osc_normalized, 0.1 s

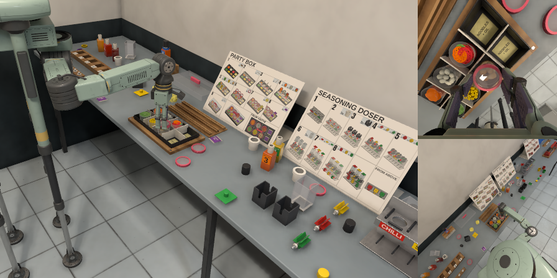R 550 -327 76, 0 0 -100, -62 -79 0, 57. Base. Camera 63 -1466 819, 44 71 -55, 87 -49 7

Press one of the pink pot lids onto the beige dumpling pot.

[0.001, 0.001, -0.016, 0.000, 0.000, 0.000, 0.34, 0.000, 0.000, 0.000]
